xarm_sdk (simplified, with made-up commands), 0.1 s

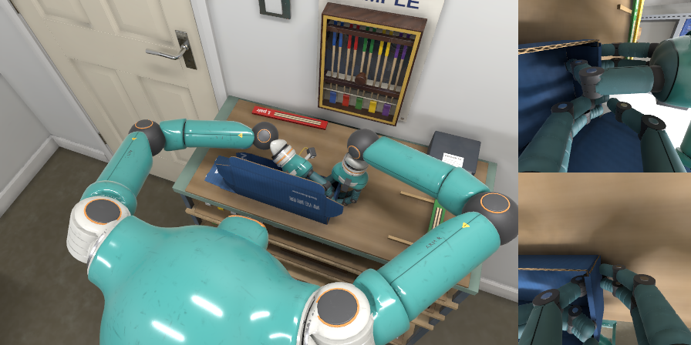R 429 -136 880, -7 14 -99, -1 -99 -14, 3, tips 0 -20 144, 12 0 144, -12 0 145. L 383 -115 926, -28 -83 -48, -4 -49 87, 0, tips 0 12 145, 12 -2 143, -12 -9 146. Base. Camera -128 -233 1855, 48 29 -83, 39 -92 -9
right.set_servo_cartesian([429.3, -136.4, 879.8, -172.2, 3.8, -0.2])
right.set_gripper_position(18)
right.move_thumb(0.0, -20.0, 143.7)
right.move_index(11.5, 0.0, 143.6)
right.move_middle(-11.5, -0.3, 144.8)
left.set_servo_cartesian([382.5, -115.0, 925.6, 119.0, 5.8, -15.2])
left.set_gripper_position(3)
left.move_thumb(0.0, 12.1, 145.4)
left.move_index(11.5, -1.8, 143.4)
left.move_middle(-11.5, -9.0, 145.9)
base.move(0.0, 0.0, 0.0)

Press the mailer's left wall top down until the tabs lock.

right.set_servo_cartesian([429.9, -137.5, 876.1, -172.3, 4.0, -0.2])
right.set_gripper_position(44)
right.move_thumb(0.0, -21.2, 143.4)
right.move_index(11.5, 2.9, 143.5)
right.move_middle(-11.5, 2.6, 144.7)
left.set_servo_cartesian([382.6, -110.4, 904.8, 120.8, 7.0, -14.8])
left.set_gripper_position(298)
left.move_thumb(0.0, 11.3, 145.3)
left.move_index(11.5, -55.0, 150.7)
left.move_middle(-11.5, -43.7, 152.6)
base.move(0.1, 0.0, 0.0)
